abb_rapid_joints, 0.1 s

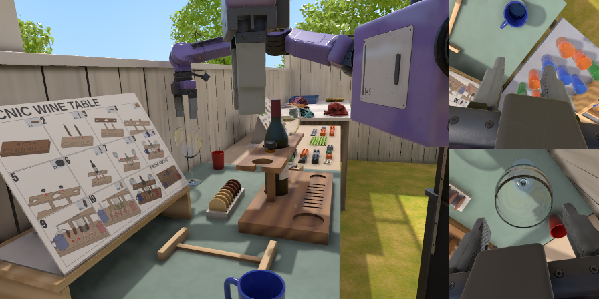R joints 117 40 42 52 -26 -97 -7, 622 -439 1028, 0 0 -100, 60 -80 0, 94. L joints 109 70 94 114 -24 -136 -78, 431 299 1124, 0 0 -100, -8 100 0, 48. Torso joints 771. Base. Camera 449 654 1153, 3 -97 -24, -100 -2 -5
T_ROB_R: MoveAbsJ [117.0,40.1,41.8,52.2,-25.8,-96.9,-6.9], vmax, fine, tool0;
T_ROB_R: g_MoveTo 94.0;
T_ROB_L: MoveAbsJ [109.0,70.0,93.6,113.8,-24.1,-135.9,-78.3], vmax, fine, tool0;
T_ROB_L: g_MoveTo 47.7;
Set_torso [770.9];
Set_base [0.0,0.0,0.0];

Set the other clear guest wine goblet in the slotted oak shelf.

T_ROB_R: MoveAbsJ [114.0,40.6,42.8,52.6,-28.2,-93.7,-7.9], vmax, fine, tool0;
T_ROB_L: MoveAbsJ [108.9,69.9,93.6,113.7,-24.1,-135.9,-78.3], vmax, fine, tool0;
Set_base [0.2,0.0,0.0];
